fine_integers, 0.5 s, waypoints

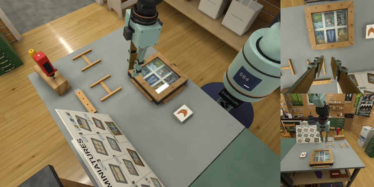R 687 -319 975, 18 -2 -98, 24 97 3, 32. Base. Camera 972 73 1583, -32 -39 -86, -78 62 1
68681,-31921,97491,3564,29407,60,3171,0,0,0

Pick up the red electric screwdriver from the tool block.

77506,-39285,103279,11642,27379,-1213,5585,1,15,-1
